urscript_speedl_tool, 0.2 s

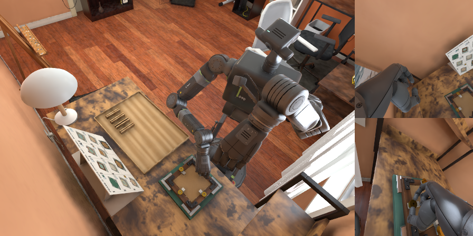R 232 1088 445, 1 100 0, 11 0 -99, 10, tips 17 29 107, 19 63 109, 6 44 64, -10 41 57, -21 41 52. L 174 524 259, 0 100 0, 75 0 66, 6, tips 17 -32 106, 18 -62 108, 6 -43 74, -10 -41 66, -22 -39 59. Base. Camera 1145, 7 81 59, 100 -8 0

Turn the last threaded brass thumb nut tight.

speedl(in_tool([-0.003, -0.004, -0.001, -0.04, 0.00, 1.94]), a=5) # right
rq_move(255) # right
set_thumb([0.000, 0.000, 0.000]) # right
set_index([0.000, 0.000, 0.000]) # right
set_middle([0.000, 0.000, 0.000]) # right
set_ring([0.000, 0.000, 0.000]) # right
set_little([-0.002, 0.004, -0.005]) # right
speedl(in_tool([0.000, 0.000, 0.000, 0.00, 0.00, 0.00]), a=5) # left
rq_move(240) # left
set_thumb([0.000, 0.000, 0.000]) # left
set_index([0.000, 0.000, 0.000]) # left
set_middle([0.000, 0.000, 0.000]) # left
set_ring([0.000, 0.000, 0.000]) # left
set_little([0.000, 0.000, 0.000]) # left
set_base([0.000, 0.000, 0.00])
